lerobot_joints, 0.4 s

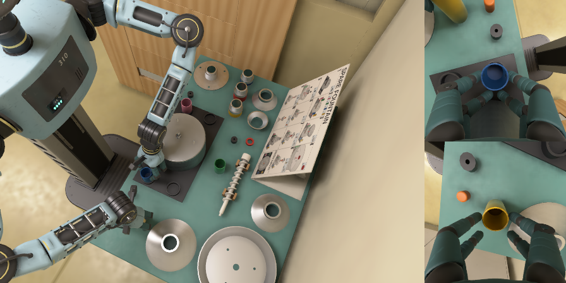R joints 83 52 -118 115 70 -61 48, 378 -202 53, 0 1 -100, 94 34 0, 43, tips 19 -29 131, 19 30 131, -19 29 131, -19 -30 131. L joints 81 19 -118 106 -105 48 -103, 330 -24 52, -6 -26 -96, -97 26 -1, 34, tips 19 24 131, 19 -26 131, -19 -11 127, -19 11 127. Torso joints 735. Base. Camera 672 -285 1143, -16 38 -91, 91 42 1
{"right_j1.pos": 83.0, "right_j2.pos": 52.4, "right_j3.pos": -118.3, "right_j4.pos": 114.7, "right_j5.pos": 70.2, "right_j6.pos": -61.2, "right_j7.pos": 48.2, "right_grip.pos": 38, "right_thumb_x.pos": 18.6, "right_thumb_y.pos": -29.1, "right_thumb_z.pos": 131.1, "right_index_x.pos": 18.6, "right_index_y.pos": 29.8, "right_index_z.pos": 131.3, "right_middle_x.pos": -18.6, "right_middle_y.pos": 29.2, "right_middle_z.pos": 131.2, "right_ring_x.pos": -18.6, "right_ring_y.pos": -29.6, "right_ring_z.pos": 131.2, "left_j1.pos": 81.3, "left_j2.pos": 18.9, "left_j3.pos": -118.3, "left_j4.pos": 106.4, "left_j5.pos": -105.5, "left_j6.pos": 48.2, "left_j7.pos": -102.7, "left_grip.pos": 30, "left_thumb_x.pos": 18.6, "left_thumb_y.pos": 24.2, "left_thumb_z.pos": 131.0, "left_index_x.pos": 18.6, "left_index_y.pos": -26.0, "left_index_z.pos": 130.8, "left_middle_x.pos": -18.6, "left_middle_y.pos": -11.5, "left_middle_z.pos": 127.5, "left_ring_x.pos": -18.6, "left_ring_y.pos": 11.3, "left_ring_z.pos": 127.5, "t1.pos": 735.4, "forward.pos": 0.0, "left.pos": 0.0, "turn_left.pos": 0.0}

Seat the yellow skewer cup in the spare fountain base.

{"right_j1.pos": 83.0, "right_j2.pos": 52.4, "right_j3.pos": -118.3, "right_j4.pos": 114.7, "right_j5.pos": 70.3, "right_j6.pos": -61.2, "right_j7.pos": 48.2, "right_grip.pos": 18, "right_thumb_x.pos": 18.6, "right_thumb_y.pos": -20.0, "right_thumb_z.pos": 129.8, "right_index_x.pos": 18.6, "right_index_y.pos": 15.9, "right_index_z.pos": 128.7, "right_middle_x.pos": -18.6, "right_middle_y.pos": 16.1, "right_middle_z.pos": 129.1, "right_ring_x.pos": -18.6, "right_ring_y.pos": -16.5, "right_ring_z.pos": 129.1, "left_j1.pos": 81.3, "left_j2.pos": 18.8, "left_j3.pos": -118.3, "left_j4.pos": 106.3, "left_j5.pos": -105.6, "left_j6.pos": 48.2, "left_j7.pos": -102.5, "left_grip.pos": 49, "left_thumb_x.pos": 18.6, "left_thumb_y.pos": 35.6, "left_thumb_z.pos": 131.1, "left_index_x.pos": 18.6, "left_index_y.pos": -36.8, "left_index_z.pos": 130.9, "left_middle_x.pos": -18.6, "left_middle_y.pos": -28.8, "left_middle_z.pos": 130.0, "left_ring_x.pos": -18.6, "left_ring_y.pos": 28.6, "left_ring_z.pos": 130.0, "t1.pos": 735.4, "forward.pos": 0.0, "left.pos": 0.2, "turn_left.pos": 0.0}
